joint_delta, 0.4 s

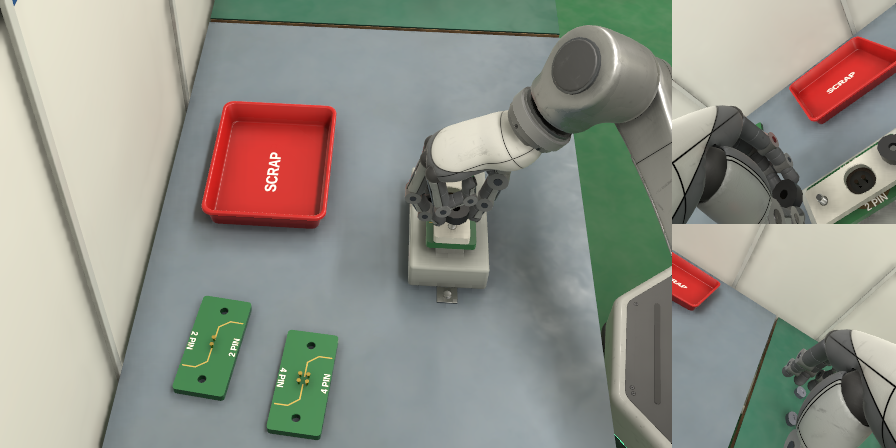R joints 103 63 -61 115 -96 94 -105, 509 -107 224, 0 0 -100, 100 0 0, 104, tips 9 -10 133, 25 112 135, 7 113 135, -11 113 131. L joints 45 78 -25 134 65 -93 67, 567 346 119, 0 0 -100, -99 -15 0, 20, tips 15 -32 134, 25 -67 135, 7 -69 135, -11 -45 61. Torso joints 517. Camera 548 1048 883, 14 -64 -75, -98 -21 0

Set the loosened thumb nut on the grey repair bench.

R500500500499500500499500t500500500 L389584578477532591435486t500486496i499505498m500507497r500499499
